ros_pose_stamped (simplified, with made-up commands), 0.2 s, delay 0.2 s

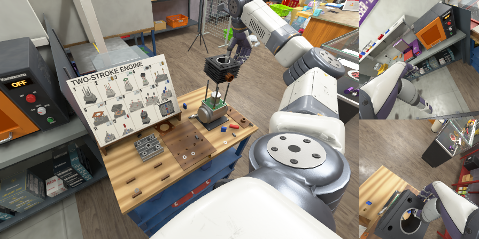R 438 -685 340, 7 36 -93, -19 -91 -37, 26, tips 14 28 124, 19 69 125, 4 68 125, -13 65 121, -28 64 110. L 396 464 516, 0 0 -100, -100 0 0, 96, tips 15 12 123, 21 -106 124, 4 -106 125, -13 -107 122, -28 -104 102. Base. Head -44 47. Camera 109 -58 686, 49 -47 -73, -70 -72 0
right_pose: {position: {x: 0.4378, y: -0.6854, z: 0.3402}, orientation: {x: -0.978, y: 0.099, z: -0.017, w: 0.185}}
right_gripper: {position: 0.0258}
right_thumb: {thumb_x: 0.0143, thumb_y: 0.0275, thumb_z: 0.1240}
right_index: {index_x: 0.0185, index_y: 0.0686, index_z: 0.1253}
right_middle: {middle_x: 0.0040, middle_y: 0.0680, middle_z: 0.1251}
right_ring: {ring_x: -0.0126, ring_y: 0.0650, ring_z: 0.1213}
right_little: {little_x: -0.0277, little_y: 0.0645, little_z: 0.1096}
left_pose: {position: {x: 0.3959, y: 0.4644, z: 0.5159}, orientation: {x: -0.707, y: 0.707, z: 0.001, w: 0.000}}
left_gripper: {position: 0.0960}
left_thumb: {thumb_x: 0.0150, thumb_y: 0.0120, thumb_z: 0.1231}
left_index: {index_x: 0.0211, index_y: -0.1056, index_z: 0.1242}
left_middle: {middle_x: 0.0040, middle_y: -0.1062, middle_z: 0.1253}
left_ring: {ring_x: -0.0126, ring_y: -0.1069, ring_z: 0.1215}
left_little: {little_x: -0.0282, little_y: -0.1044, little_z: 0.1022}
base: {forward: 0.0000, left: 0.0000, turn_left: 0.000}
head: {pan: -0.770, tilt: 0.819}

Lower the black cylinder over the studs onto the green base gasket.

right_pose: {position: {x: 0.4369, y: -0.6835, z: 0.3407}, orientation: {x: -0.976, y: 0.101, z: -0.020, w: 0.191}}
right_gripper: {position: 0.0103}
right_thumb: {thumb_x: 0.0142, thumb_y: 0.0655, thumb_z: 0.1060}
right_index: {index_x: 0.0197, index_y: 0.0419, index_z: 0.1154}
right_middle: {middle_x: 0.0040, middle_y: 0.0550, middle_z: 0.1201}
right_ring: {ring_x: -0.0122, ring_y: 0.0608, ring_z: 0.1201}
right_little: {little_x: -0.0276, little_y: 0.0644, little_z: 0.1096}
left_pose: {position: {x: 0.3943, y: 0.4669, z: 0.5155}, orientation: {x: -0.707, y: 0.707, z: 0.000, w: 0.000}}
